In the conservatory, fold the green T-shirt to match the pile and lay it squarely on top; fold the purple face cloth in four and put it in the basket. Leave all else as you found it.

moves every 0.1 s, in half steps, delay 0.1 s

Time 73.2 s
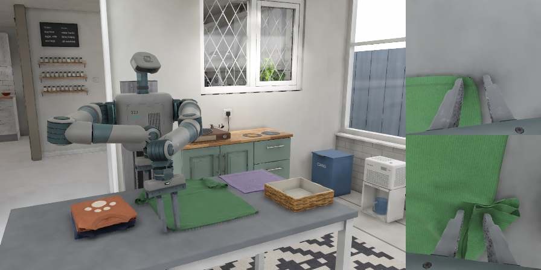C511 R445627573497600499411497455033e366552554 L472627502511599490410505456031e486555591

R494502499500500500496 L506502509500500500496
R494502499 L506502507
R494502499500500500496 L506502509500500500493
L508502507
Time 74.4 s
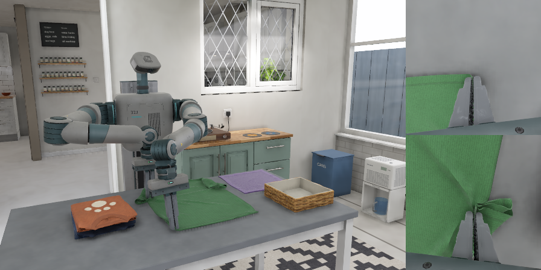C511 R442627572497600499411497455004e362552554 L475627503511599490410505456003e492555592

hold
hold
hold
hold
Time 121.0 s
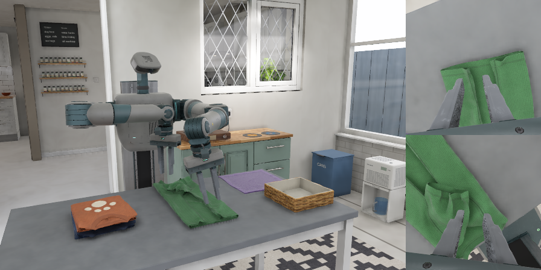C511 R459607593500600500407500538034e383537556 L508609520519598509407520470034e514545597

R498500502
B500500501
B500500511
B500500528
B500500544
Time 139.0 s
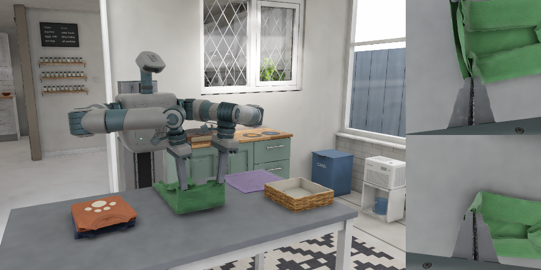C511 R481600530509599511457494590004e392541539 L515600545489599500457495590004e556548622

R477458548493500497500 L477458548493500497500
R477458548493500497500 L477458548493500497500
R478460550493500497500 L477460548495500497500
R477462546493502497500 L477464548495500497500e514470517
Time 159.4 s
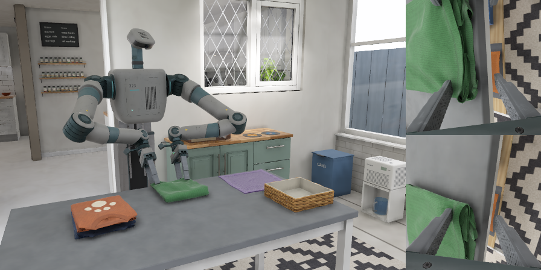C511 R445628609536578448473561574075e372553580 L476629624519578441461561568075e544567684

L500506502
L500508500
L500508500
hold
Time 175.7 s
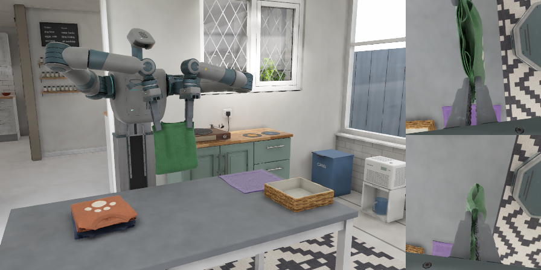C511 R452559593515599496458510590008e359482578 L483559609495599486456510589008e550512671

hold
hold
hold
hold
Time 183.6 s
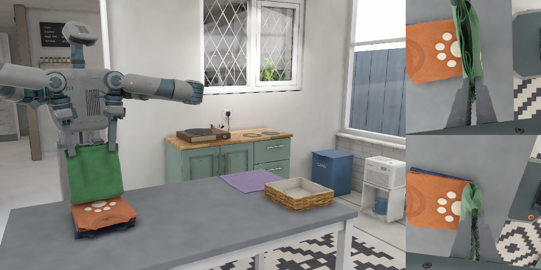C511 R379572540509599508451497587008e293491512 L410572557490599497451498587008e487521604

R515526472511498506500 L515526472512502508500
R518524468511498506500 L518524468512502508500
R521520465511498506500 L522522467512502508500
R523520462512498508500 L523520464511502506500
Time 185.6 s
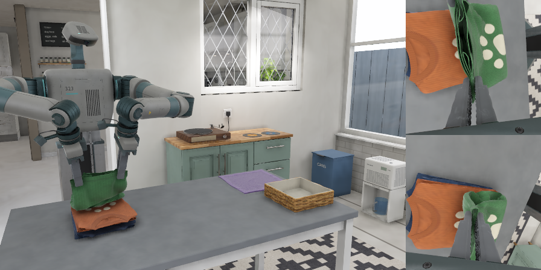C511 R392591516495594534450468581008e314511509 L423591533475594524457467584008e476532594

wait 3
R503504497 L502504498
R506506491502500502500 L506508491502502500500
R510512481505498503500 L510512481504502501500
R515518474505498503500 L515518474505502503500
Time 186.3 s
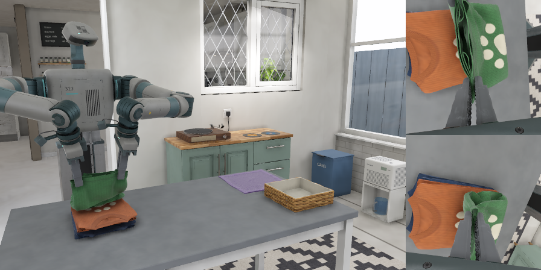C511 R393591515494594534450468581008e315511509 L424591532476594524457468584008e476532594

R518524470505498505500 L516524470505500503500
R518528468507500505500 L518528470505500503500
R518530470507500505500 L518530470507500503500
R516532470507500505500 L517532472507502505500
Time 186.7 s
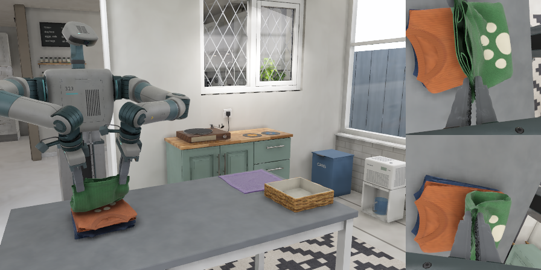C511 R396595510492592537450464579008e321515510 L427594527474593527458464583008e471533590

R515534474507498503500 L515534474507502505500
R513536477505498503500 L513536477507502503500
R512538479505498503500 L512538479505500503500
R510540481503500503500 L510540481504500501500
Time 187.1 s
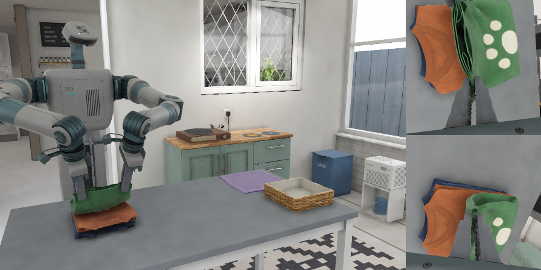C511 R398599506490591541451460577008e329520512 L429599523472591531459460582008e464536586

R509542484503500503500 L509542484502500502500
R507544486503500503500 L509544486502500502500
R508544488 L508546488502500502500
R506544491502500502500 L507544492
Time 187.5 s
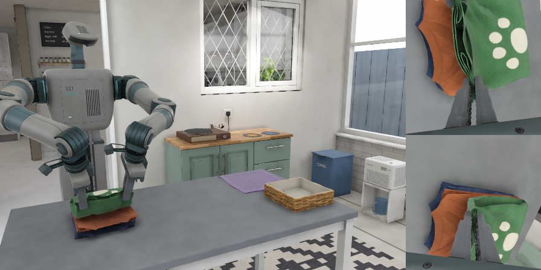C511 R400606502488589544452456576008e337526515 L431606519470590533460457581008e457538582

R503536493 L505536495502500500500
R502528498 L502526500
R500516500 L500516502
hold
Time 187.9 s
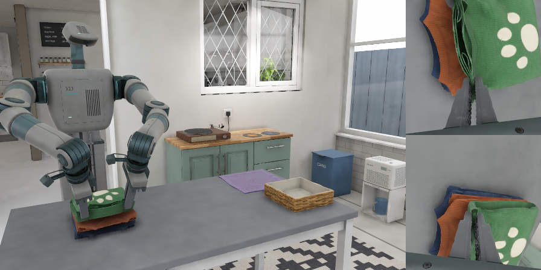C511 R401613500487589545452455575008e342531518 L432613517470589535460455580008e451540579

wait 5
L499502504
hold
hold
hold
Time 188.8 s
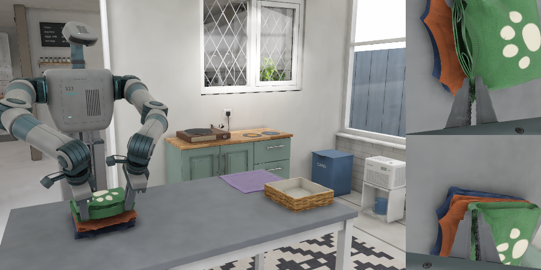C511 R401613500488589545452455575008e343532518 L432614517470589535460456580008e450541579

hold
hold
L499502504
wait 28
R497498505 L499496506
R495494507498498498500 L498492509
R495494507 L498492509498500500500
hold
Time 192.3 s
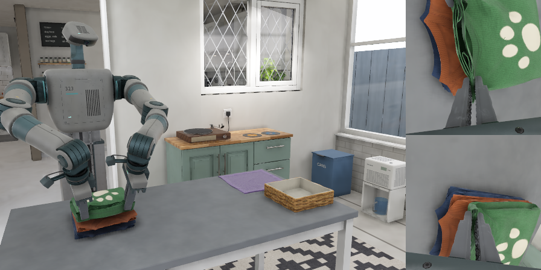C511 R401613500488589544452456575008e342531518 L432613517470589535460456580008e451541579

hold
hold
hold
hold
hold
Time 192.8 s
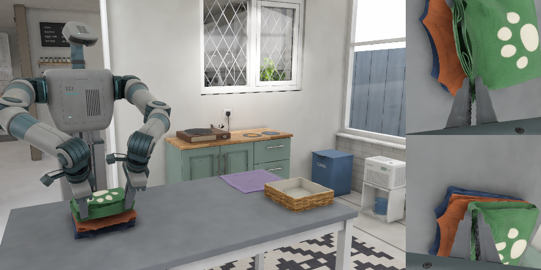C511 R401613500488589544451456575008e340531517 L432612518470589534460456581008e453541580

hold
L499500506
hold
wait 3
R498500502500500500509 L499500504500500500508
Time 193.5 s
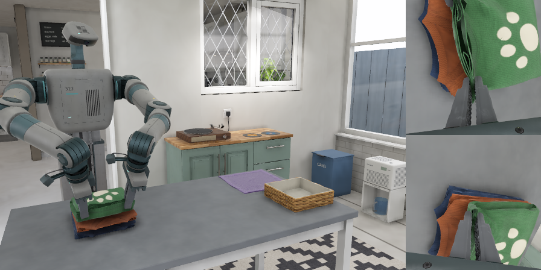C511 R401613500488589544451456575008e340531517 L432612518470589534460456581008e453541580

hold
hold
hold
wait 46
R499500504500500500508 L498502502500500500508
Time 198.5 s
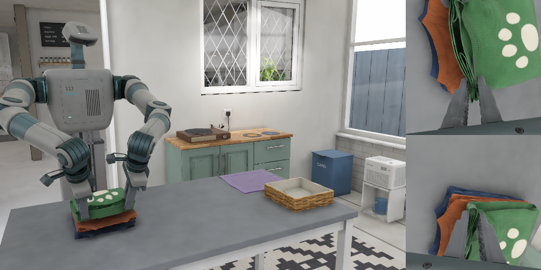C511 R401612500488589544451456575017e340531517 L432612518470589534460456581016e453541580

L498500502
R498498502 L498498502500500498500
R500494500498502500500 L500494502
R500490500498502498506 L500490500497500497506
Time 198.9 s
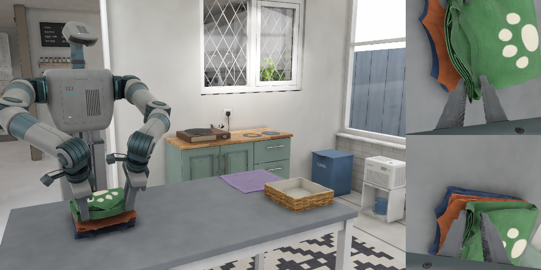C511 R401612501488589544451456575025e340531517 L432612518470589534460456581024e453541580

R502488498495502497500 L503490497495500497500
R505488493493502497500 L505488493493500497500
R509490484493502495500 L511490483493500495500
R515492474491502496500 L513490475491500496500
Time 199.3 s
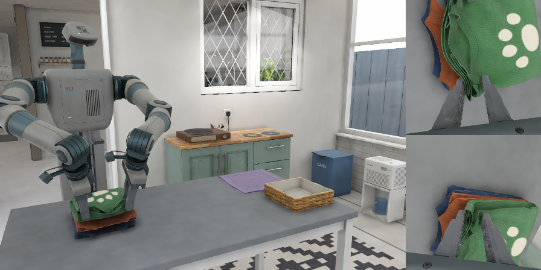C511 R401611500489590542451458577031e339529516 L433611517472590532460458581030e454540580

R518494468491502496500 L518492468491498496500
R519492465491502496500 L520492467491498494500
R517490472491500494500 L517490474491498494500
R512486479491500494500 L512486481491500494500
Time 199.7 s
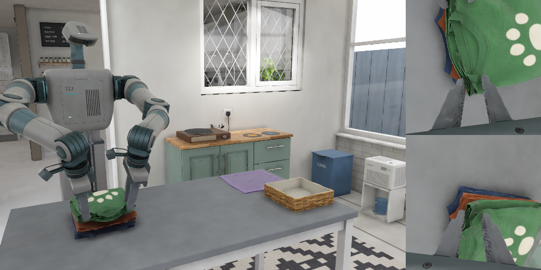C511 R404609494492592538451463579031e342528517 L435609512474592528458463583030e451537578

R506480489491500494500 L508480490491500494500e510476500
R503474493491502496500 L505474495491500496500
R502464498491502496500 L502466500491498496500
R500458500491502496500 L500458502491498496500
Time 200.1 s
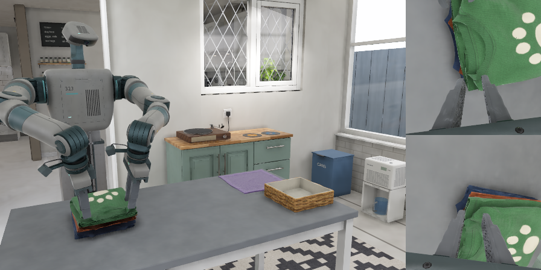C511 R406606491495594533450469581031e340525516 L437606509477595523457469585030e453534579

R500454502493502495500 L500452502493498495500
R500452502493502495500 L498452502493500497500
R500460502495500497500e493466495 L498460502495500497500
R498466500496500499500e498468500 L498468502496500499500
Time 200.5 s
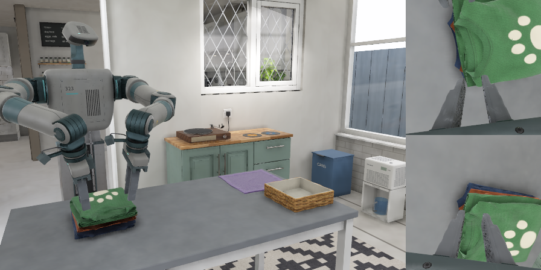C511 R406599491497596529451474583031e335519514 L437599508479596518455474586030e459531581

R498480502 L501480504
L501490504
hold
hold
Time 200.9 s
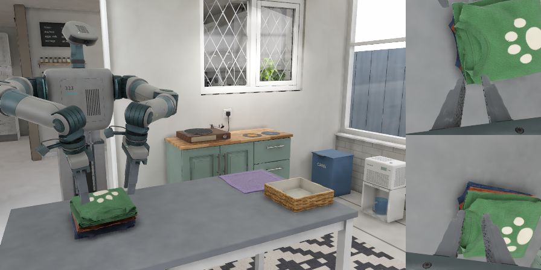C511 R406595491498596527450476583031e334515514 L437595508480597517455476586030e461528582

hold
R493502514496500499504 L500502518497500497504
R487502527491500498500 L501502535494500493500
R479502545485502499500 L507504560492500490500
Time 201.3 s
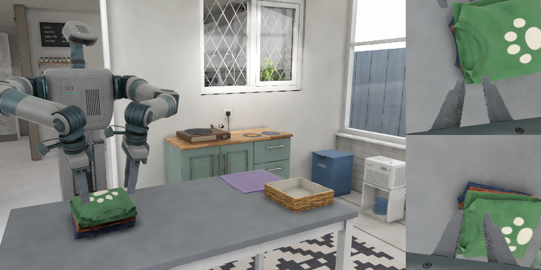C511 R406595491498596526450476584035e334515514 L437595509480597516455477586034e462528583

R472502561481502498500 L507504580489500486500e588496567
R465504575477502499500 L509504598486498484500
R459504584475502497500 L509504609486498483500
R461504584477502497500 L509504611486498483500
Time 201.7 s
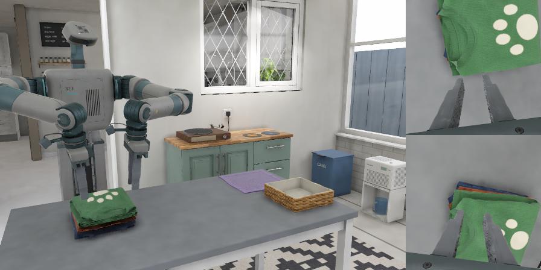C511 R402595501499599515451487586035e323510511 L439595522489599509453487587034e476529593

R462504580479502498500 L508504603486500483500
R469504566484500499500 L508504584489500486500
R476504550486500501500e490472502 L506504564492500490500
R486502530492500500500e498480502 L502504538
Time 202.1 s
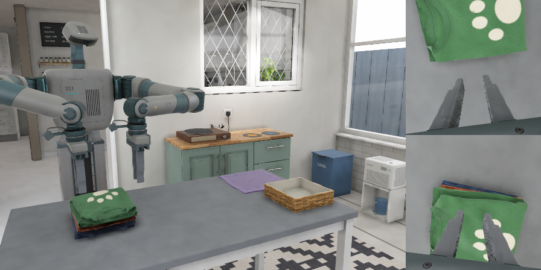C511 R396596513500600502452498588035e314504510 L440596537498600501452499588034e488528606

L500502520
hold
hold
hold
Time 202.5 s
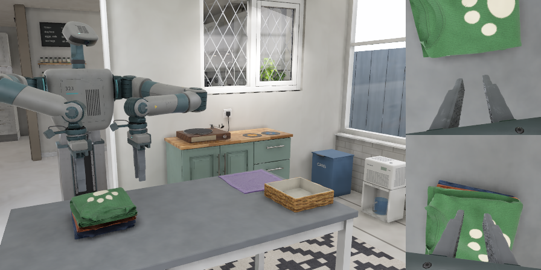C511 R395596516501600500452501588035e314501510 L440596541500600500452500588034e491528610

hold
L498500500
R498502502 L498500498
hold
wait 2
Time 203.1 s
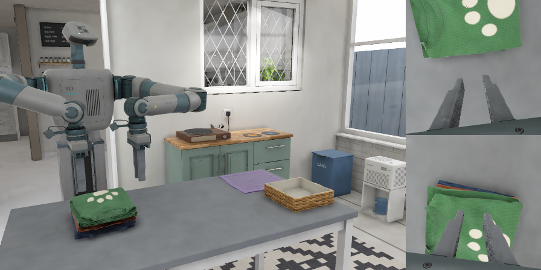C511 R394596516501600500452500588035e314501510 L440596541500600500452500588034e491528609

R498500502
B500504500
B501509500
B501516499
B501523499
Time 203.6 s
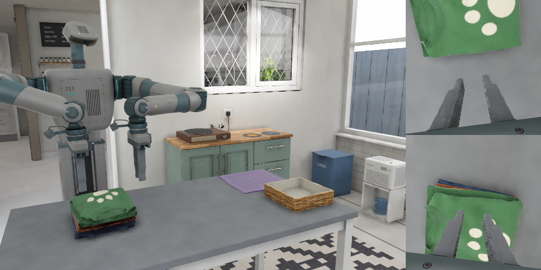C511 R395596516501600500452500588035e315501511 L441596541500600500452500588034e492528610

B501530499
B501535499
B501541498
L500502502 B501547498
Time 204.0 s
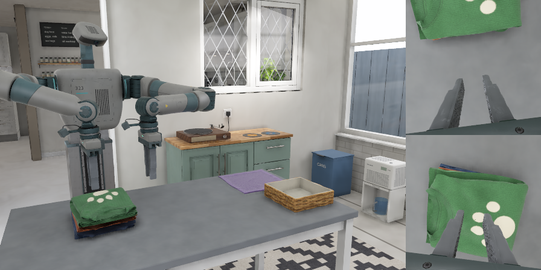C511 R406596521501600500452500588035e325501516 L452596546500600500452500588034e503528615

B502552497
B502556497
B502560497
B502564498
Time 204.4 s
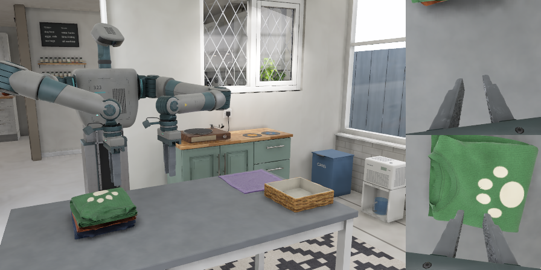C511 R424596531501600500453500588035e343501526 L470596555500600500453500588034e521528623

B502568497
B502571497
B502573497
B503574497
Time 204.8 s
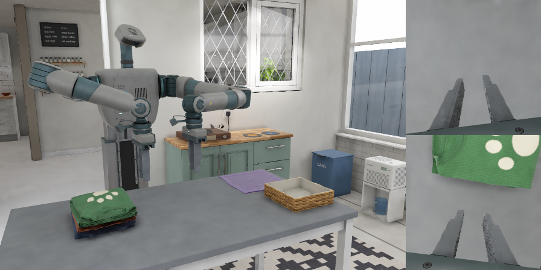C511 R448596543501600500453500589035e367501539 L494596567500600500454500589034e546528635

B503574497
B503575497
B502575497
B502574496
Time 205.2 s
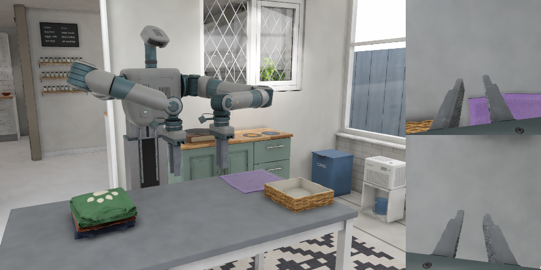C511 R476596556501600500454500589035e395501553 L522596579500600500454500589034e574528647

B502572497
B503570497
B503567497
B502563497
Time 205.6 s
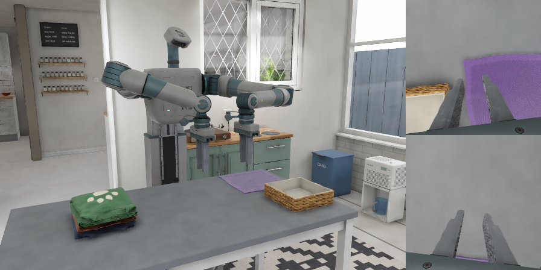C511 R502596569500600500455500589035e421501566 L549596592500600500455500589034e602528659

B502560497
B502556497
B502551498
B501545499
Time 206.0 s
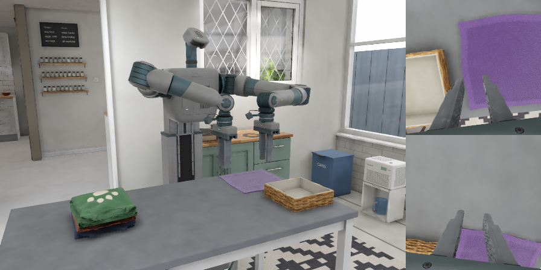C511 R524596579500600500456500590035e443501577 L572596602500600500456500590034e625528668

B501540498
B501535498
B501528499
B501521499
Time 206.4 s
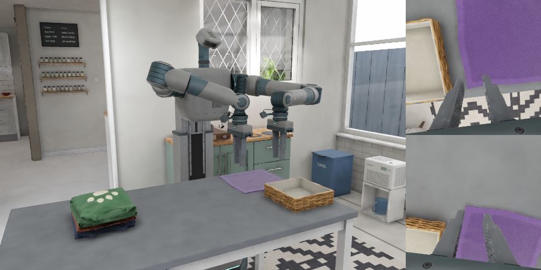C511 R540596586500600500456500590035e459501585 L587596608500600500457500590034e641528674

B500515499
B500509499
hold
hold
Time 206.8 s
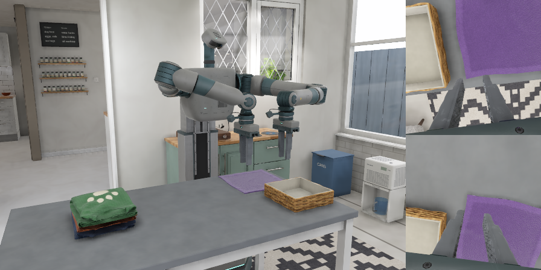C511 R546596589500600500457500590035e465501588 L593596611500600500457500590034e647528677

hold
hold
hold
R504510501 L504510499
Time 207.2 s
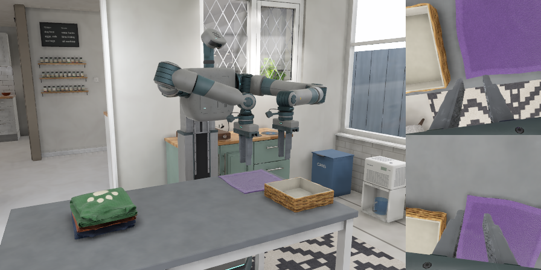C511 R545596589501600500457500590035e465501588 L593596611500600500457500590034e647528677

R505522497502502502500 L507522494502502502500
R509540494 L510540490
R512554491505504503500 L514554487504504501500
R512568491505504503500 L516568486504504501500
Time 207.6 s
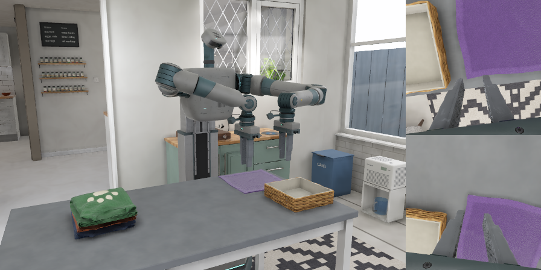C511 R546598588500600501457499590035e466503588 L594598610499600501457499590034e646530677

R513576493505504503500 L514578491505504503500
R508582498 L511582494
R506584499 L507584496
R502580500 L504578499500500500500
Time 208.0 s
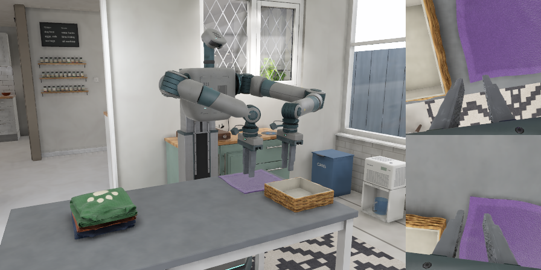C511 R549610587498600504459496591035e471512587 L596610608498600504459496591034e645536676

R500574502 L500574500
R500560502e515530503 L500560502
R498546502 L500548502
R498528500 L500528502
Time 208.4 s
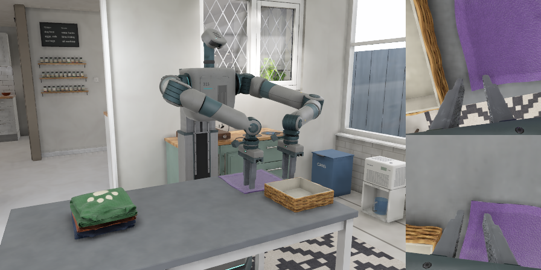C511 R549623587498600504459496591035e473520588 L597623607498600504459495591034e643543676

hold
hold
hold
hold
hold
